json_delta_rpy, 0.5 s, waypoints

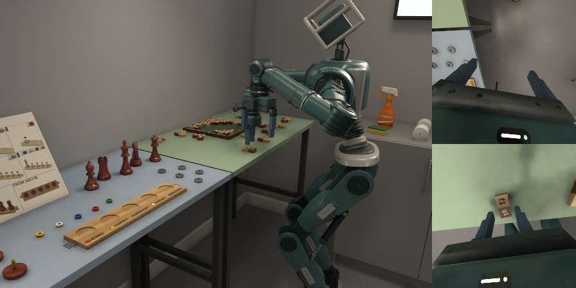R 371 64 853, 0 0 -100, -16 -99 0, 43. L 266 439 1013, 0 1 -100, -86 50 0, 110. Base. Camera 23 1690 1373, 28 -91 -31, -95 -30 2

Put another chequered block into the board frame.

{"right": {"position": {"x": 0.0, "y": -0.1, "z": -29.9}, "rotation": {"roll": 0.1, "pitch": -0.1, "yaw": 0.0}}, "left": {"position": {"x": 0.1, "y": 0.0, "z": 0.0}}, "base": {"forward": 0.2, "left": 0.0, "turn_left": 0.0}}
